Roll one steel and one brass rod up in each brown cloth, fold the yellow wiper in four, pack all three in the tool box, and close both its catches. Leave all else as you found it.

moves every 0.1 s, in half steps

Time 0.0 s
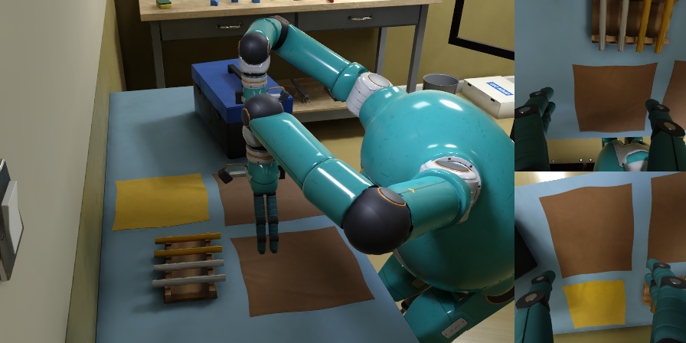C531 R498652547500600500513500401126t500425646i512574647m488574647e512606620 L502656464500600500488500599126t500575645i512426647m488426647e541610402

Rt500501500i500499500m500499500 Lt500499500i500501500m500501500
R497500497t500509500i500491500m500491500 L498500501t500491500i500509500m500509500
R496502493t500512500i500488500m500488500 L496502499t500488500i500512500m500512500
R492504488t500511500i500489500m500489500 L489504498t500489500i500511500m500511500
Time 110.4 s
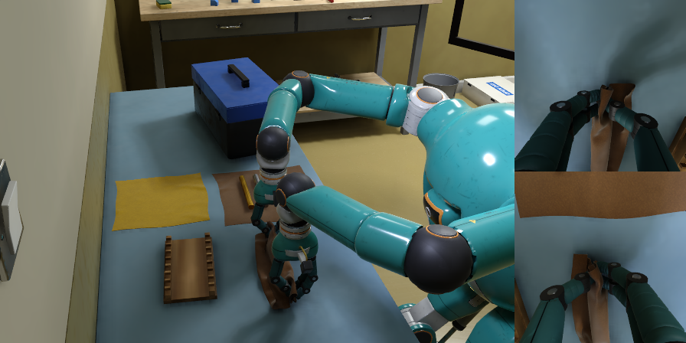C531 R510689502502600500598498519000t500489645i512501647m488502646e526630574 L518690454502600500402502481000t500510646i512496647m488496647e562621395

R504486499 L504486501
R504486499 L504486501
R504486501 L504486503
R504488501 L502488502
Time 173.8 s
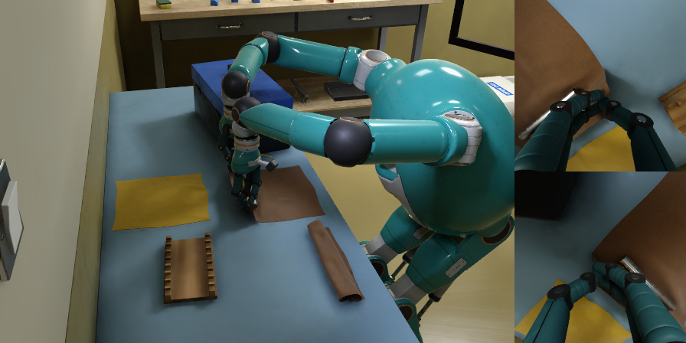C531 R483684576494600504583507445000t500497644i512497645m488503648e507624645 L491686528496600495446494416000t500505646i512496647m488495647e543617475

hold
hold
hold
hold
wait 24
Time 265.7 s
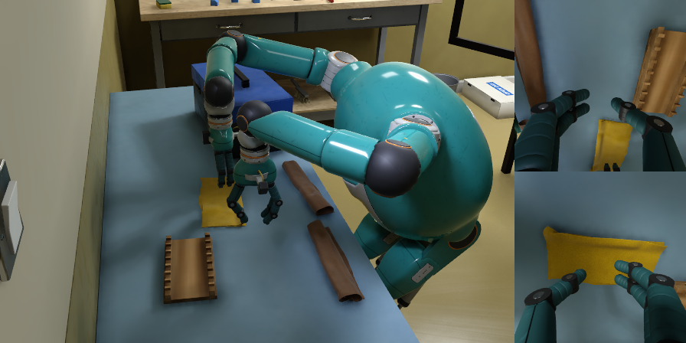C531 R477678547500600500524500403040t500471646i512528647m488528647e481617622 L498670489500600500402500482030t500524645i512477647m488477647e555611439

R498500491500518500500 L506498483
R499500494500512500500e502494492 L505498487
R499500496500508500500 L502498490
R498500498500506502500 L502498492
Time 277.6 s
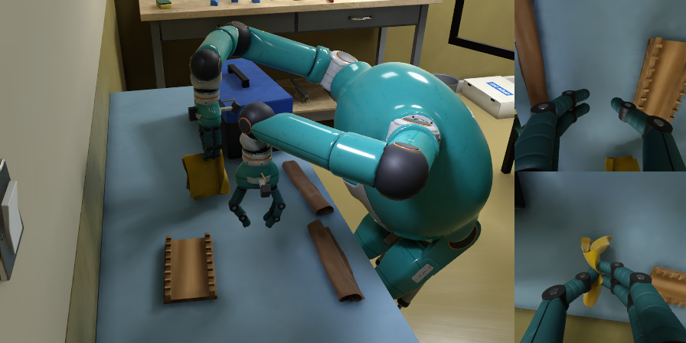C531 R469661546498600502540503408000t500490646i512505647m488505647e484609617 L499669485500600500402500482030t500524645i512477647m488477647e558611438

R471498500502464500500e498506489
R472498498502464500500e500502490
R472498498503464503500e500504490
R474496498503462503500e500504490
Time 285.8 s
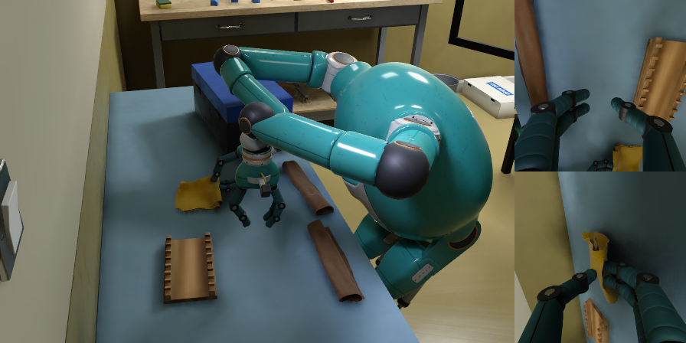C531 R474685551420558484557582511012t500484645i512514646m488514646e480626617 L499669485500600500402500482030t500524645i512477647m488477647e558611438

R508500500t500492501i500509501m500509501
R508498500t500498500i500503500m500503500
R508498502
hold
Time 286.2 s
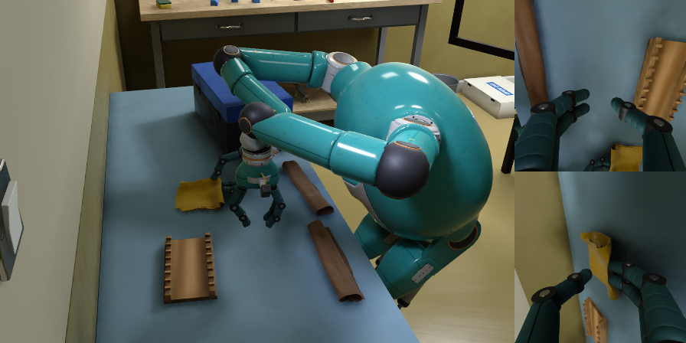C531 R476685552420558484557582511023t500480645i512519647m488519647e480626616 L499669485500600500402500482030t500524645i512477647m488477647e558611438

R502500500
hold
hold
R510494502501500496500e503486497
R520488504502500490500e504482499
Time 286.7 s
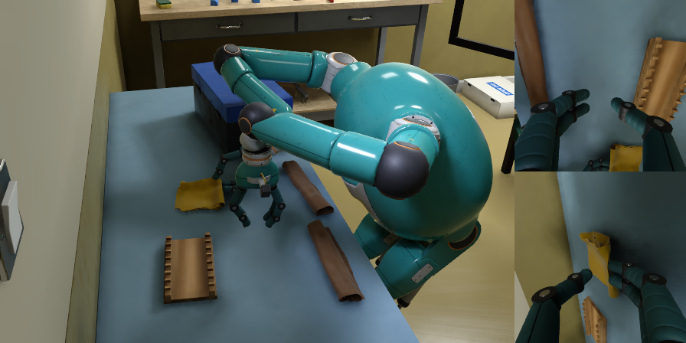C531 R477684552421559484558581512022t500480645i512519647m488519647e480625616 L499669485500600500402500482030t500524645i512477647m488477647e558611438

R528480504504500482500
R529474506505500475500
R518466504507500469500
R502460500507500467500
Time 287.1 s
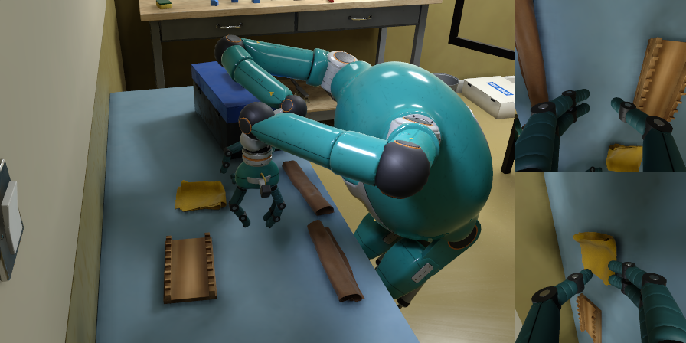C531 R482678553434574487572567515022t500480645i512519647m488519647e480619620 L499669485500600500402500482030t500524645i512477647m488477647e558610438

R494458499506500464500
R492460498506500462500
R484464497506500462500
R474472496508500465500
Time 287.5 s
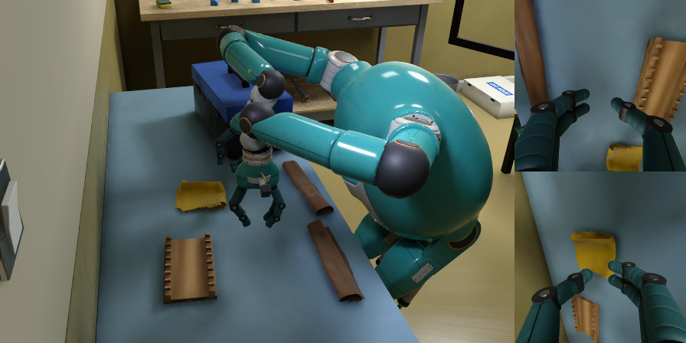C531 R480670553456589491588545517022t500480645i512519647m488519647e482615627 L499669485500600500402500482030t500524645i512477647m488477647e558610438

R464480494508500465500
R460484494506500464500
R460486493507500467500
R462488494506500471500
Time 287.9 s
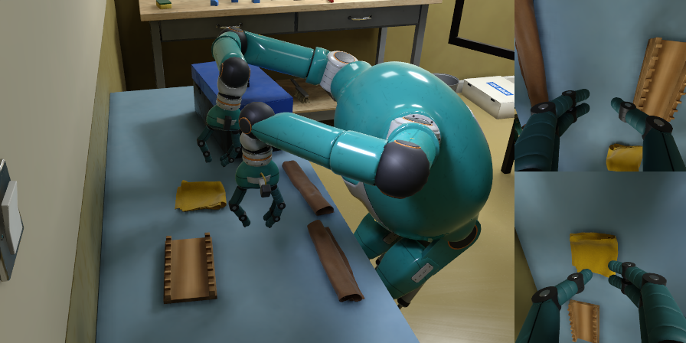C531 R473667551480598496596520519022t500480645i512519647m488519647e481616628 L499669485500600500402500482030t500524645i512477647m488477647e558610438

R471490494505500475500
R476492497504500480500
R482494496503500486500
R488496497502500492500
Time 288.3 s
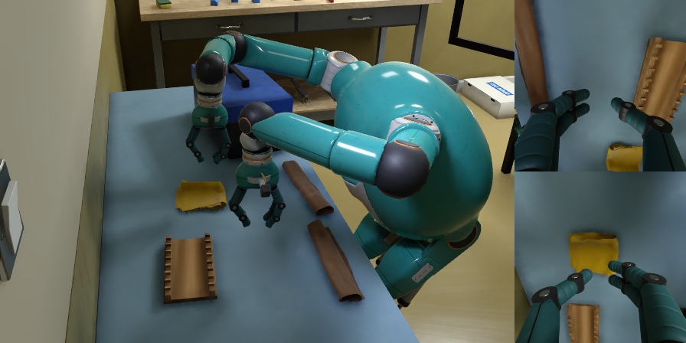C531 R469665550493600499598507520022t500480645i512519647m488519647e481617624 L499669485500600500402500482030t500524645i512477647m488477647e558610438

hold
hold
R500500502500500500500
hold
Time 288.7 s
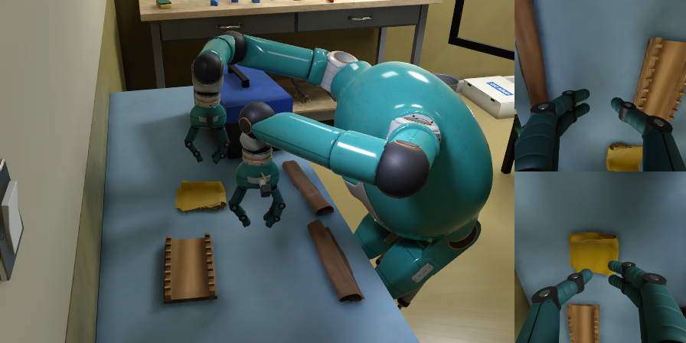C531 R468665550495600499598505520022t500480645i512519647m488519647e481618624 L499669485500600500402500482030t500524645i512477647m488477647e558610438

Rt500503500i500497500m500497500
R498504502t500505499i500496499m500496499
R493506503500502498500t500502500i500497500m500497500
R489510506t500506498i500494498m500495498
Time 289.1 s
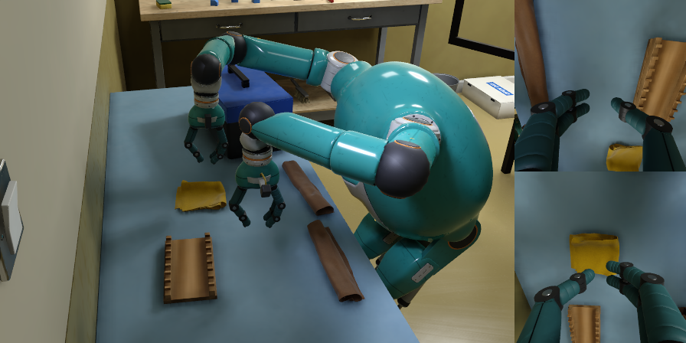C531 R467666551496600499598504519016t500483645i512516646m488516646e481618624 L499669485500600500402500482030t500524645i512477647m488477647e558610438

R484514509500502498500t500499500i500501500m500501500
R479520512501504496500i500501500m500501500
R475522513501504496500i500502501
R472524514501504496500t500499501e499506506
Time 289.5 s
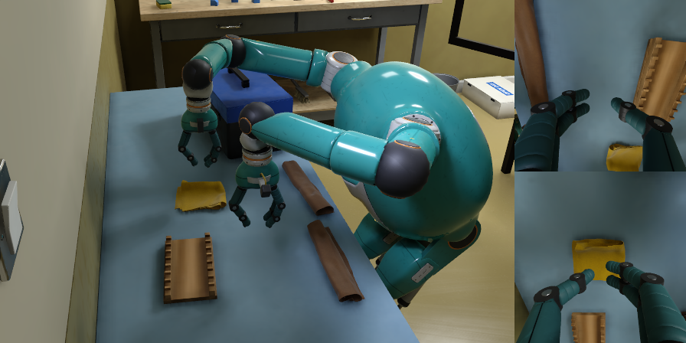C531 R463670553498600500598502517016t500483645i512516646m488516646e480621625 L499669485500600500402500482030t500524645i512477647m488477647e558610438

R470524516501504496500
R472526516501502496500
R472528514501502496500
R476530509
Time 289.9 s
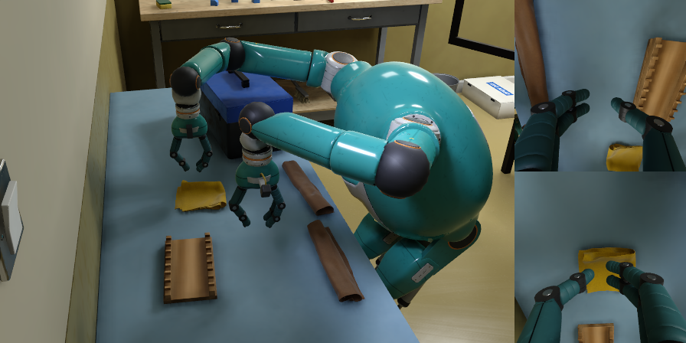C531 R457675556501600501599499515016t500483646i512516647m488516646e480623626 L499669485500600500402500482030t500524645i512477647m488477647e558610438

R481532504
R489534504500502500500
R493532503
R498532502500500500500
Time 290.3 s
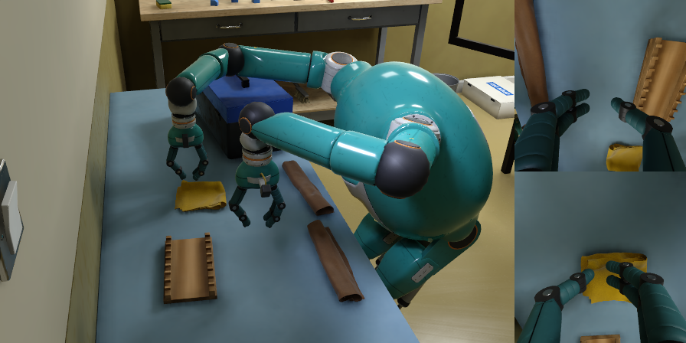C531 R454683557502600501599498514016t500483646i512516647m488516646e479627626 L499669485500600500402500482030t500524645i512477647m488477647e558610438

R498528500
R500526500
R500522500
R500520500
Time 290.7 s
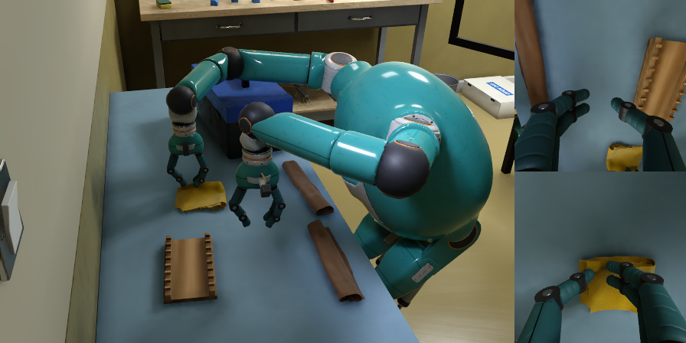C531 R454688557502600501599498514016t500483646i512516647m488516646e479630627 L499669485500600500402500482030t500524645i512477647m488477647e558610438

R500516500
R500514500
R500512500
R500510500
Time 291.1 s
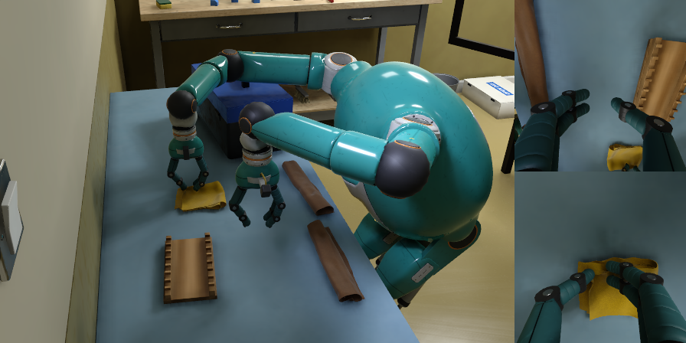C531 R454691557502600501599498514016t500483645i512516647m488516646e479632627 L499669485500600500402500482030t500524645i512477647m488477647e558610438

R500506500
hold
R500502500
Rm500500501
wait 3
R500494500
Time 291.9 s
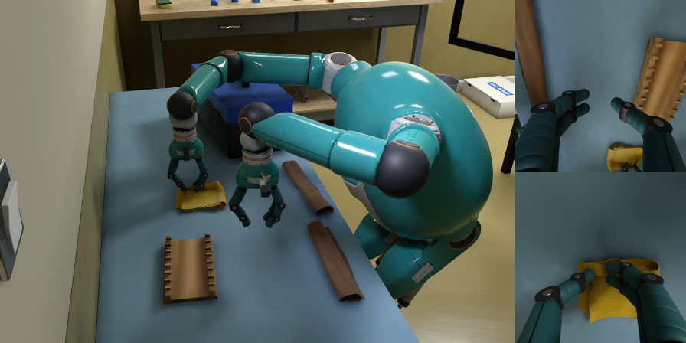C531 R454691557502600500599498514016t500483645i512516647m488516647e479632627 L499669485500600500402500482030t500524645i512477647m488477647e558610438

R500486500
R500474500t500499500
R502466500e502476500
R510464502
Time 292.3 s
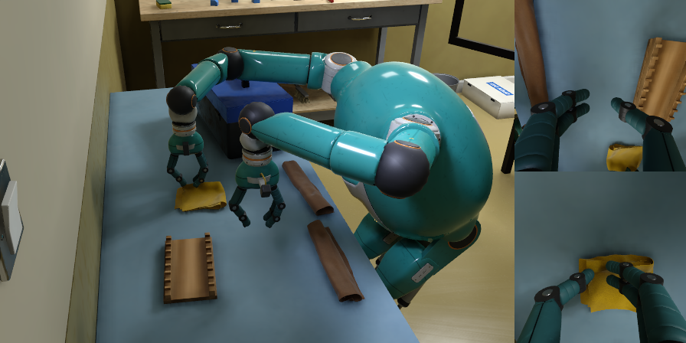C531 R454687557502600500599498514017t500482645i512516647m488516647e479630627 L499669485500600500402500482030t500524645i512477647m488477647e558610438

R520466502t500501500
R530472504t500501500
R534476503
R538486504
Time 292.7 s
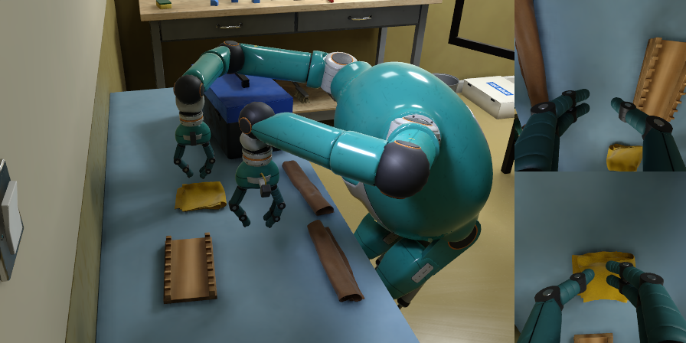C531 R460680558501600500599499514016t500483645i512516647m488516647e479626629 L499669485500600500402500482030t500524645i512477647m488477647e558610438

R540496505
R536502504
R530502504
R522502503
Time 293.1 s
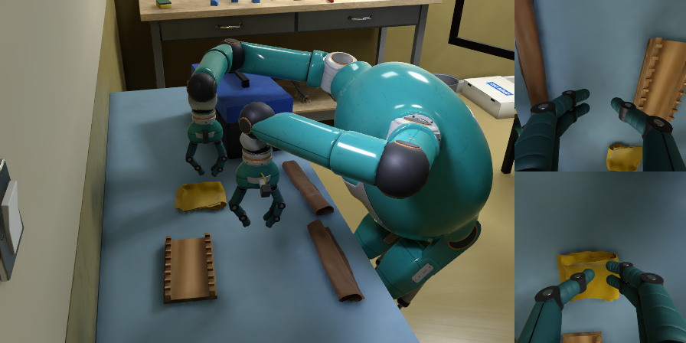C531 R467680559501600501599499514016t500483645i512516647m488516647e480626632 L499669485500600500402500482030t500524645i512477647m488477647e558610438

R514502501
hold
R502500500
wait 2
R502490500
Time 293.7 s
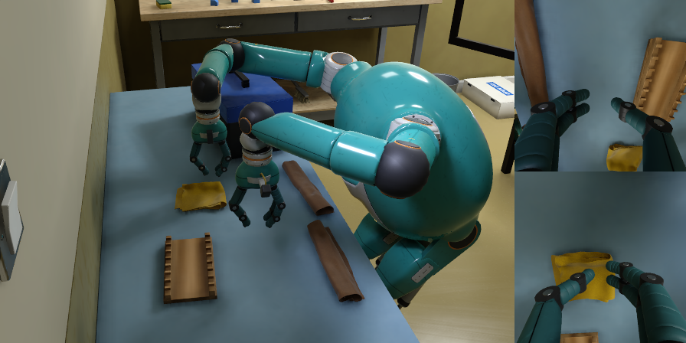C531 R469680559502600501599498514016t500483645i512516647m488516647e480626632 L499669485500600500402500482030t500524645i512477647m488477647e558610438

R503478503500498500500e501484504
R507462506e505476505
R510450508500496502500e507470508
R514432509500496502500e509464508
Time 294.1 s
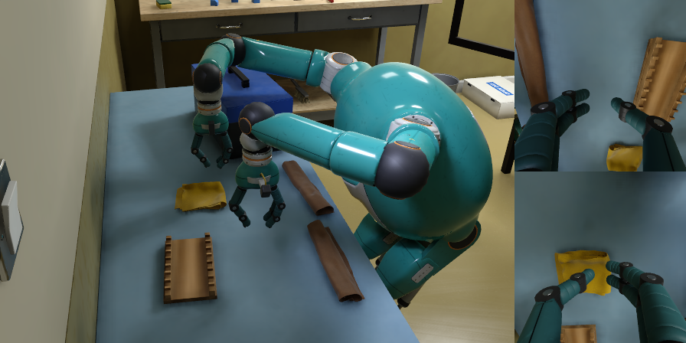C531 R471673560501600500599499516016t500483645i512516647m488516647e481621633 L499669485500600500402500482030t500524645i512477647m488477647e558611438

R515418514500496502500e512458513
R518412522500496500500e513458515
R521412535500496500500e517458526
R522414548
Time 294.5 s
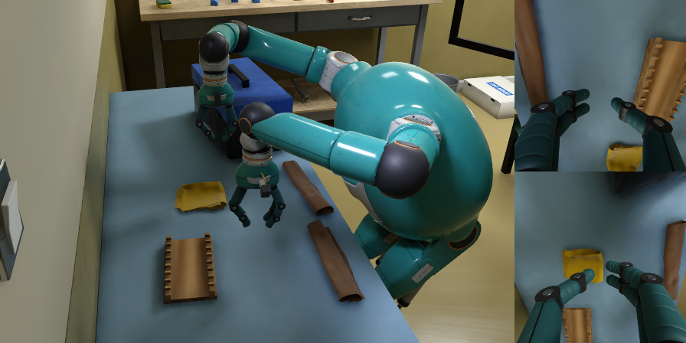C531 R475655565500600500598500519016t500483645i512516647m488516647e483612637 L499669485500600500402500482030t500524645i512477647m488477647e558611438

R522418560e528452549
R523422564e535448555
R523426566e541448556
R523438574e542460560
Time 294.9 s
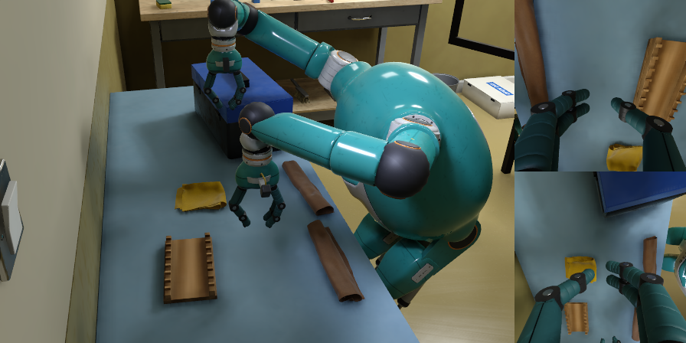C531 R480638578500600500598500519016t500483645i512516647m488516647e491602649 L499669485500600500402500482030t500524645i512477647m488477647e558611438

R522454580e541476566
R519474592
R517488600
R517496602
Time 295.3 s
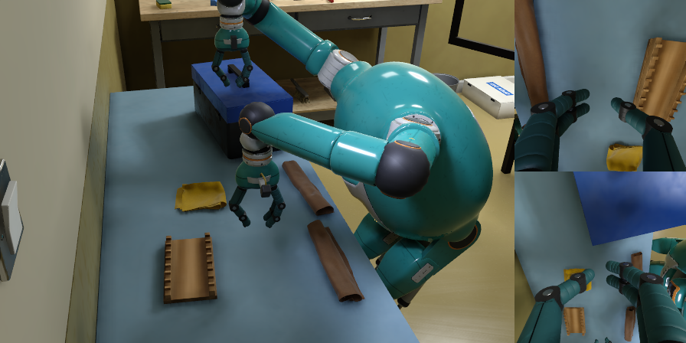C531 R484631598500600500598500519016t500483645i512516647m488516647e500600665 L499669485500600500402500482030t500524645i512477647m488477647e558610438

R517496600
R517498594
R514498587
R512498576
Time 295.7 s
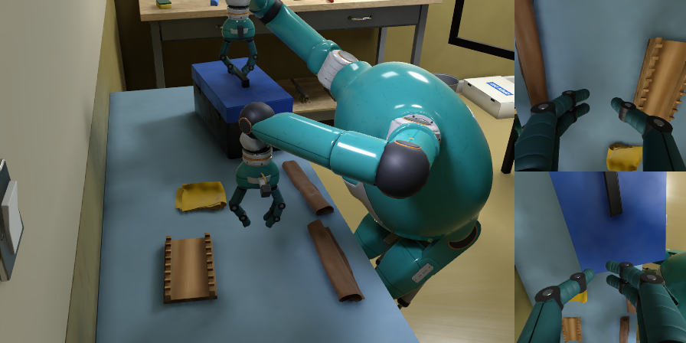C531 R487631618500600500598500519016t500483645i512516647m488516647e511605681 L499669485500600500402500482030t500524645i512477647m488477647e558610438

R511498564
R509498551
R507498542e536502524
R506500530e529496517
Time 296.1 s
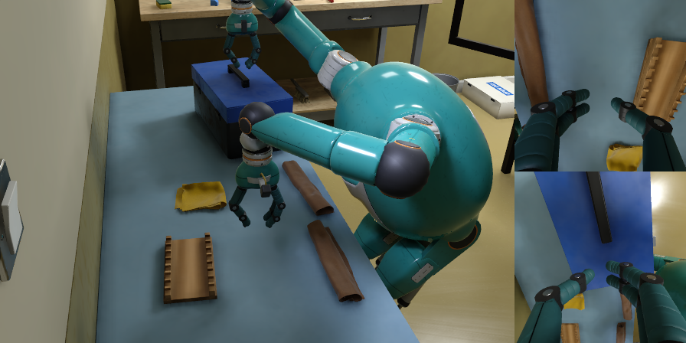C531 R489630630500600500598500519016t500483645i512516647m488516647e519607688 L499669485500600500402500482030t500524645i512477647m488477647e558611438

R504500519e520496511
hold
R500500502
hold
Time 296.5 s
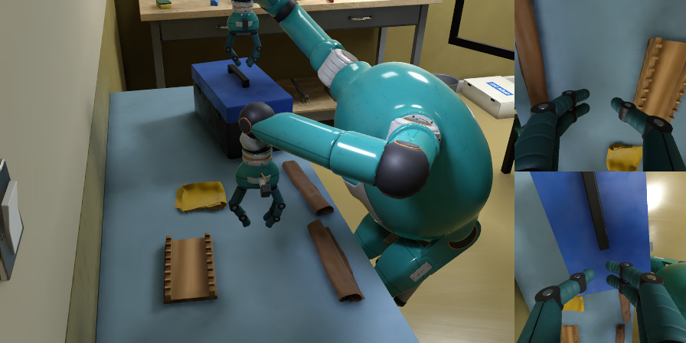C531 R490630632500600500598500519016t500483645i512516647m488516647e522607690 L499669485500600500402500482030t500524645i512477647m488477647e558610438

hold
B499499500
B497496500
B495492501
B492488501
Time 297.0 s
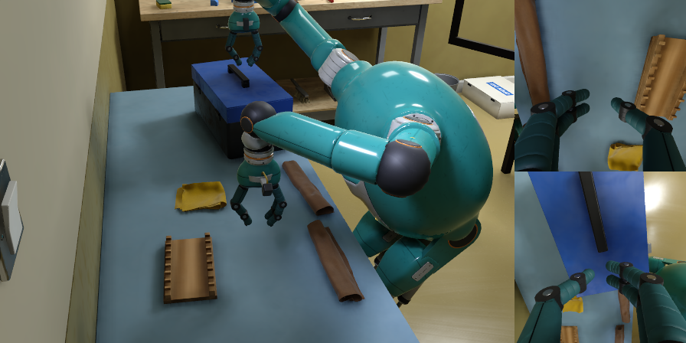C531 R491630634500600500598500519016t500483645i512516647m488516647e522607691 L500669487500600500402500482030t500524645i512477647m488477647e559611440

B489483501
B487479501
B485476501
B483473502
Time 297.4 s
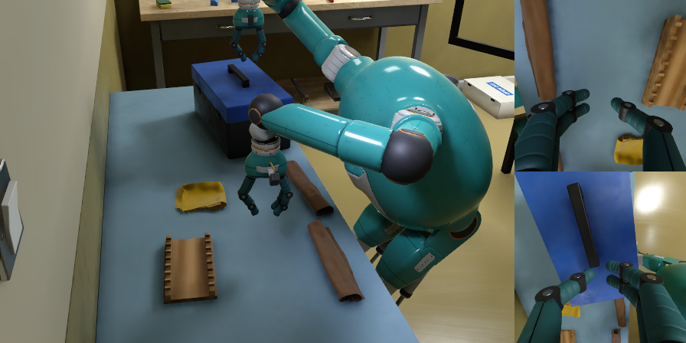C531 R494630645500600500598500519016t500483645i512516647m488516647e525607700 L504669497500600500402500481030t500524645i512477647m488477647e563610449

B481470502
B479467502
B478465502
B477463502
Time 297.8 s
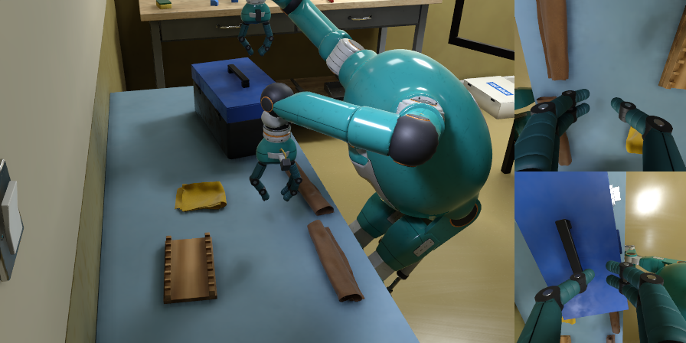C531 R500630660500600500598500520016t500483645i512516647m488516647e530607715 L511669513500600500402500481030t500524645i512477647m488477647e569610465

B476463503
B476462503
B475461502
B476462502
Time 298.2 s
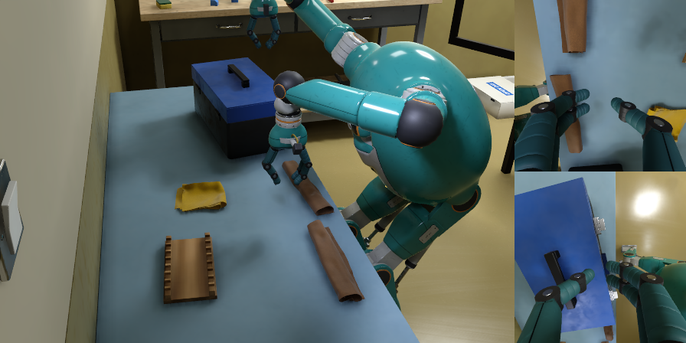C531 R506630678500600500598500521016t500483645i512516647m488516647e536607733 L518669530500600500402500480030t500524645i512477647m488477647e577610483

R500500502 B476463502
B477464503
B478465502
B480467502
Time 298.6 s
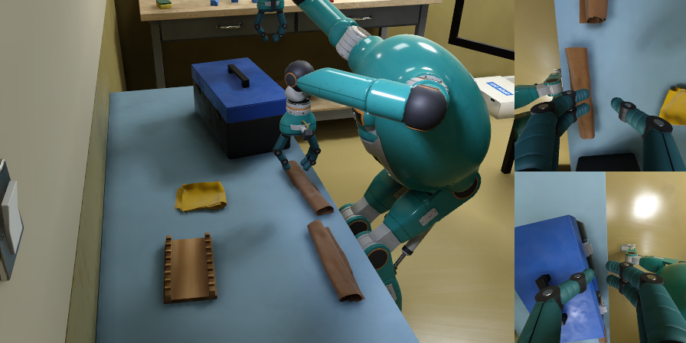C531 R512630694500600500598500521016t500483645i512516647m488516647e541607750 L524669547500600500402500479030t500524645i512477647m488477647e584610500

B481470502
B483473502
B485477501
B487480501
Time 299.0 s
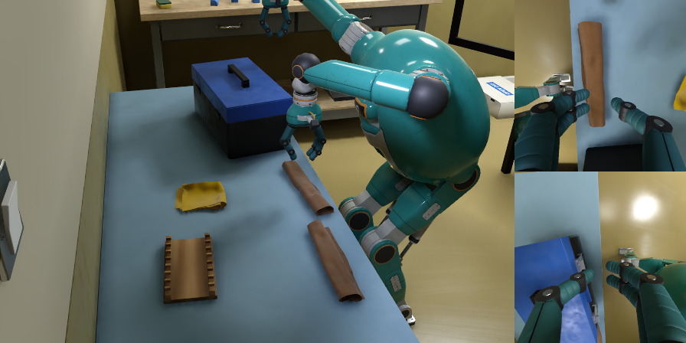C531 R515630706500600500598500522016t500483645i512516647m488516647e545607763 L529669559500600500402500479030t500524645i512477647m488477647e589610513

B490484501
B492488501
B495492501
hold
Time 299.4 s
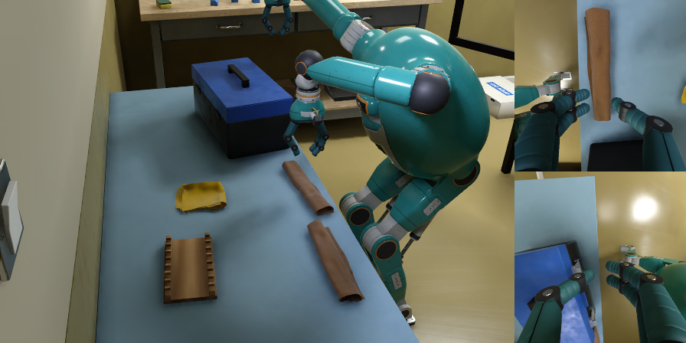C531 R517630711500600500597500522016t500483645i512516647m488516647e547607769 L531669564500600500402500479030t500524645i512477647m488477647e592610519

hold
hold
hold
hold
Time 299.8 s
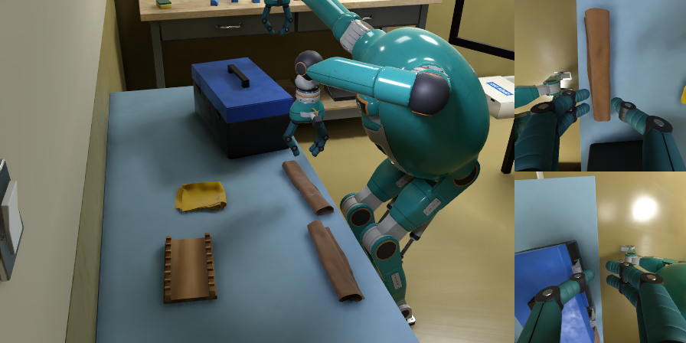C531 R517630711500600500597500522016t500483645i512516647m488516647e547607769 L531669564500600500402500479030t500524645i512477647m488477647e592610519

E499500
E485495
E458484
E425472
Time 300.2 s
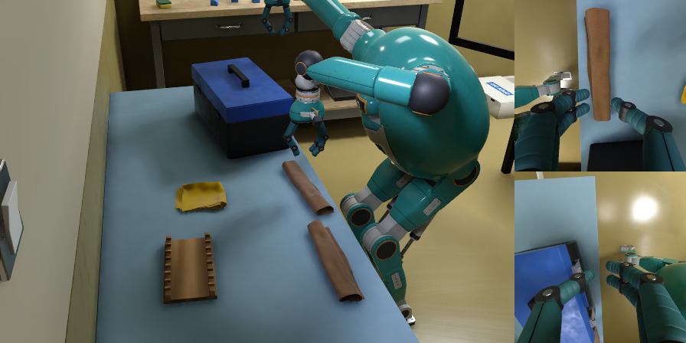C531 R517630711500600500597500522016t500483645i512516647m488516647e547607769 L531669564500600500402500479030t500524645i512477647m488477647e592610519

E400462
E392459
E404464
E435476
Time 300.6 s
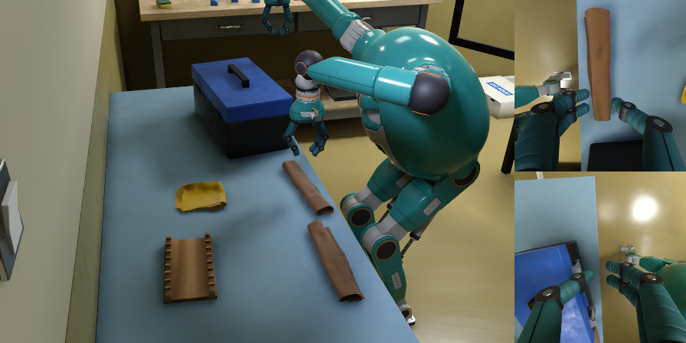C531 R517630711500600500597500522016t500483645i512516647m488516647e547607769 L531669564500600500402500479030t500524645i512477647m488477647e592610519

hold
hold
hold
hold
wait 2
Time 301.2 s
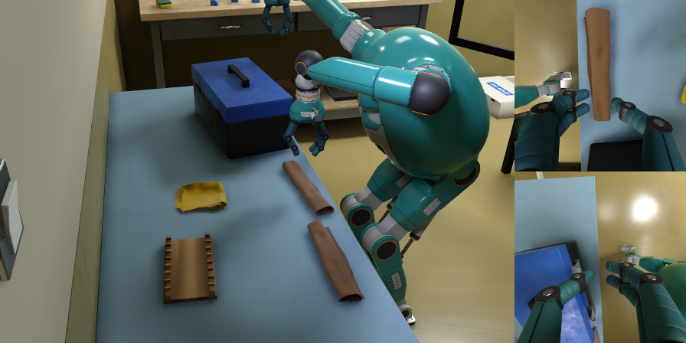C531 R517630711500600500597500522016t500483645i512516647m488516647e547607769 L531669564500600500402500479030t500524645i512477647m488477647e592610519

R499500498498500501500t500497500i500502500m500502500 L500496506t500502500i500498500m500498500
R499502498496498501500t500489500i500511500m500511500 L502492512t500511500i500490500m500489500
R499504498496498500500t500481500i500519500m500519500 L504488522499500503500t500515500i500486500m500485500
R499504496494496500500t500481500i500519500m500519500 L505484530500498504500t500512500
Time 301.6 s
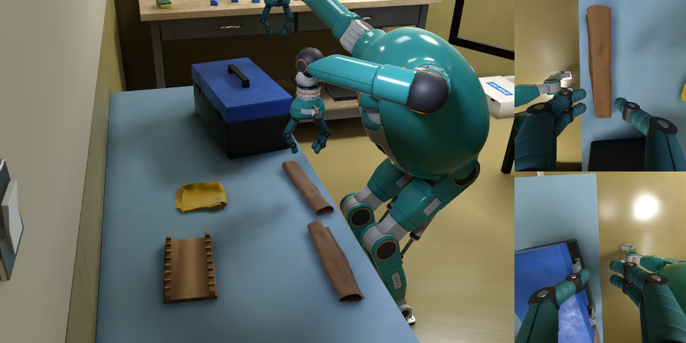C531 R517631711500600498597501523034t500474646i512525647m488525647e548608770 L531668566499600500402499478046t500533646i512469647m488469647e591610520

R498504494490496502500 L508478538500498504500
R497506493488494502500i500507500 L509472546500498504500
R497508493488494502500 L510468556498498505500
R497510491486494503500 L510464562498498507500
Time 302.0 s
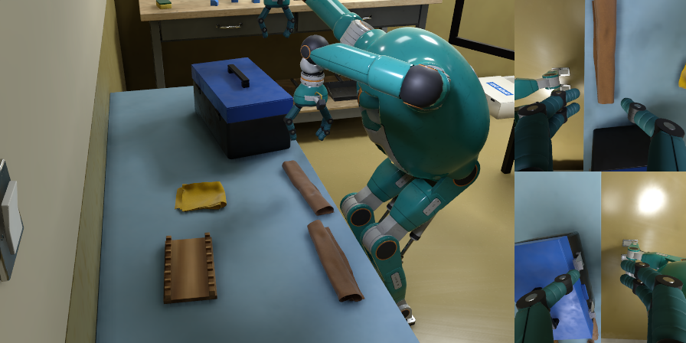C531 R516632709499600490596504527059t500461646i512537647m488537647e550609772 L533662576495600499403495477059t500539646i512463647m488462647e587607522

R497510491484494504500 L511466564498496507500
R497508491484492502500 L510468567498496507500e469468531
R497508491484492502500 L509476569498496505500i500499500e465464537
R495510491484494504500 L506482573498494507500
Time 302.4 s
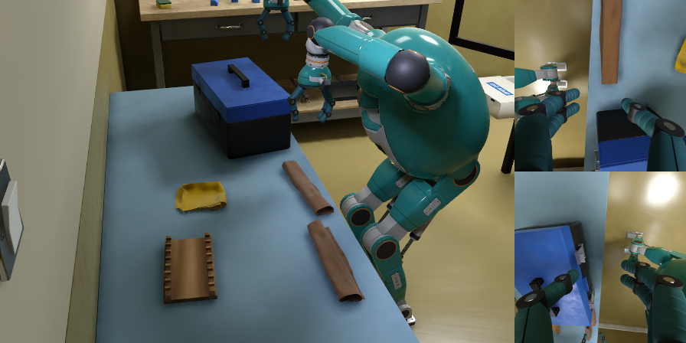C531 R516634707498598480595508531059t500461646i512538647m488537647e553611774 L535656589491600497404490475059t500539646i512463647m488462647e580600529

R497510491484494504500 L504488575498494507500
R497510491484492502500 L505490577498494507500
R496512489484492502500 L505490577498494507500
R496516489486494503500 L504490575498494507500
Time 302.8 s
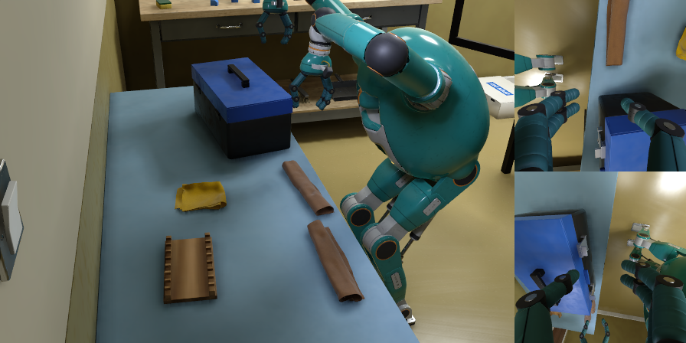C531 R515636704497594467593515535059t500461646i512538647m488537647e556613777 L536653607485599494406484470059t500539646i512462647m488462647e570594540

R498522488490496502500 L503488576498494507500
R497528486494498500500 L503488576499494509500
R496534484 L504490575499494509500e459486568
R498538484 L502492574498496507500
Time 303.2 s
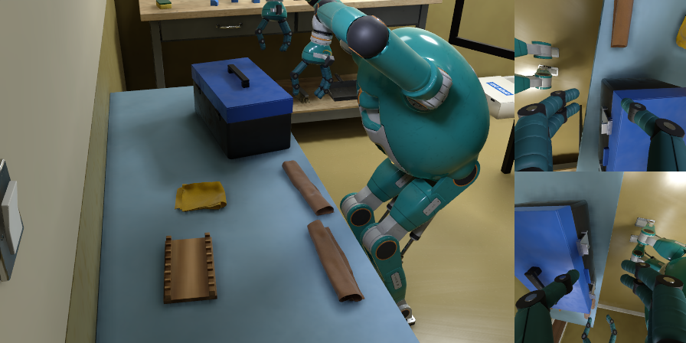C531 R514642701498593462592517536059t500461646i512538647m488537647e558615778 L537650624479598492409478466059t500539646i512462647m488462647e562589554

R497540486 L496500570500496504500
R495538491 L491508567499498503500
R495534493 L488514560
R495532493 L487514552
